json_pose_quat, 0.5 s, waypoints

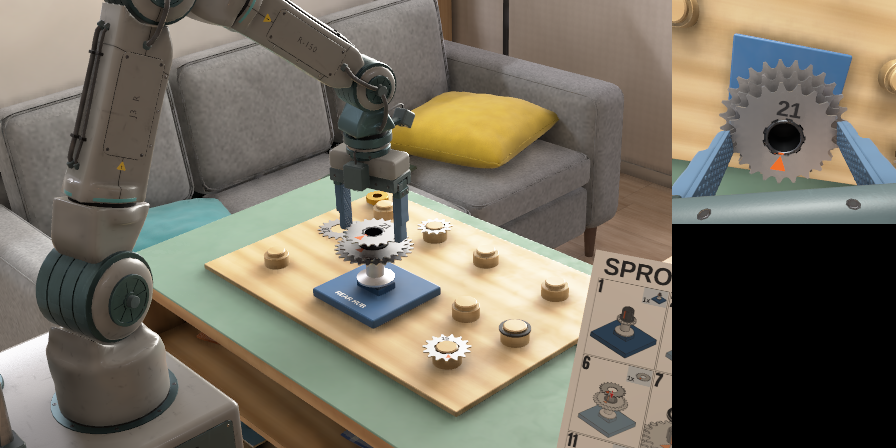R 500 -19 132, 0 0 -100, 27 -96 0, 85. Base. Camera -430 -1121 850, 55 71 -44, 77 -64 -6
{"arm": {"position": [0.500, -0.019, 0.132], "rotation": [0.002, 0.991, 0.135, 0.000], "gripper": 0.085}, "base": [0.000, 0.000, 0.000]}

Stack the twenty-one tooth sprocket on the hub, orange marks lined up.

{"arm": {"position": [0.500, -0.019, 0.120], "gripper": 0.075}}
